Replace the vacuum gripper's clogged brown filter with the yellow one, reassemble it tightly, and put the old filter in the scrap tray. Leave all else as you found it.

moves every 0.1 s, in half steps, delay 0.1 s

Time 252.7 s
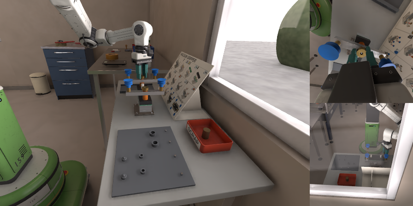C527 R484561447500600500574500567028e408514477

hold
R500500500500546500500
R500500500500592500500e511448535
R500500500500612500500
R500500500500612500500
R500500500500612500500e519440533
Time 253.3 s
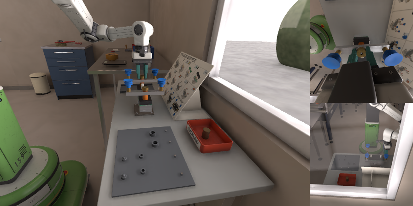C527 R484561447500600500599500511028e411503484

R500500500500612500500
R500500500500612500500
R500500500502612500500
R500500500502614500500e524444522
R500500500502614500500
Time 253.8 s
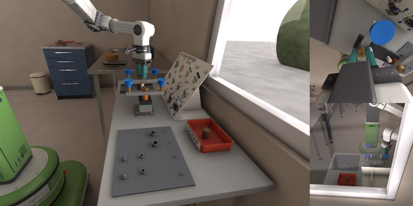C527 R484561447500600500561500421028e416488491

R500500500502612500500
R500500500502612500500
R500500500502612500500e528450510
R500500500502614500500
R500500500502614500500e514480503
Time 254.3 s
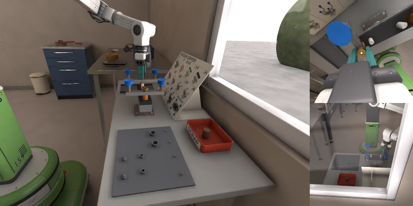C527 R484561447500600500464500407028e422475494

R500500500502612500500
R500500500500612500500e500500500
R500500500500614500500e496506499
R500500500500614500500e494510499
R500500500500612500500e500498500
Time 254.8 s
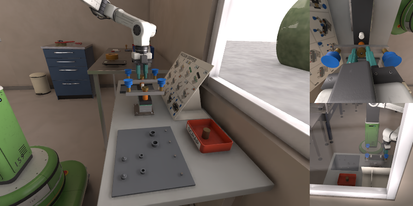C527 R484561447500600500402500482028e422475494

R500500500500612500500e498502500
R500500500500614500500e502496500
R500500500500614500500e500500500
R500500500500612500500e502496500
R500500500500596500500e496506499
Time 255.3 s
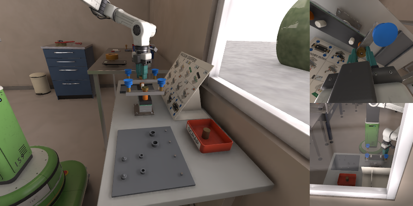C527 R484561447500600500433500574028e422474494

R500500500500580500500
R500500500500572500500e504494501
R500500500500568500512e502498500
R500500500500544500500
hold
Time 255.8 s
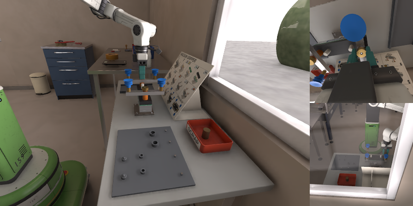C527 R484561447500600500492500600030e422474494

R500500500500506500500
hold
hold
R498486498500500500520
R498470498e490500500
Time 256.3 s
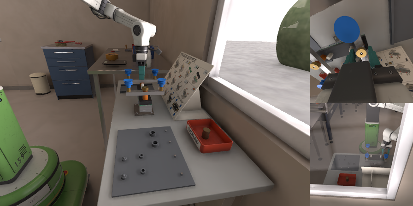C527 R484561447500600500497500600045e423473495

R500446500e484496500
R500426500e479496502
R500414500e481492502
R498416500e484498500
R498436500e492496500
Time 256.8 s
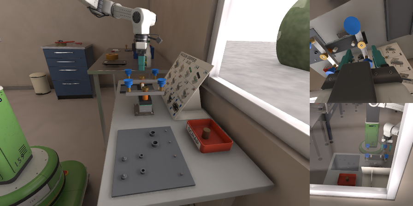C527 R484544447500600500497500600060e418472495

R500460500e500494500
R500480500
hold
hold
hold
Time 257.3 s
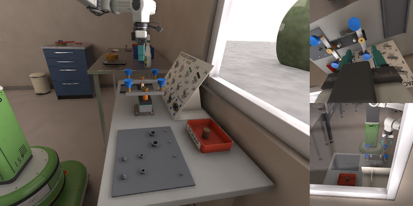C527 R484536447500600500497500600060e417471495

hold
hold
hold
hold
hold
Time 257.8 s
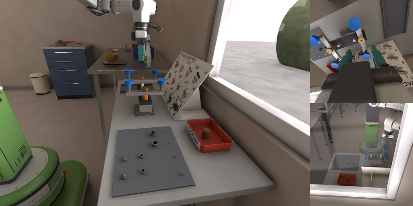C527 R484536447500600500497500600060e417471495

hold
hold
hold
hold
hold
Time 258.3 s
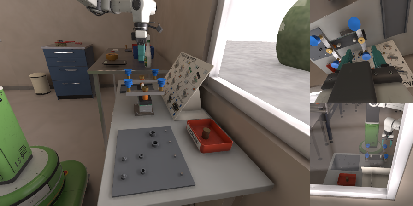C527 R484536447500600500497500600060e417471495

done
